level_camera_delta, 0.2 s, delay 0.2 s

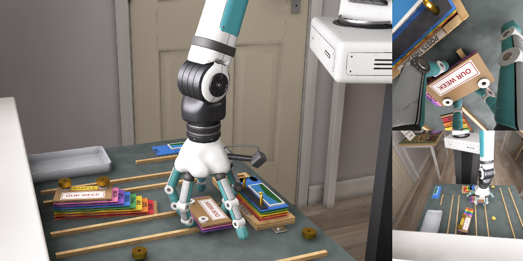R 14 489 904, 1 100 0, -94 1 -34, 60, tips 0 -38 147, 101 -33 139, 23 31 146, -22 31 146, -98 -31 141. Base. Camera 1264, 0 34 94, 100 0 0

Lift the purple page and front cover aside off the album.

R500500500500500500509t500498499i500500500m503504500r496505500l500500500
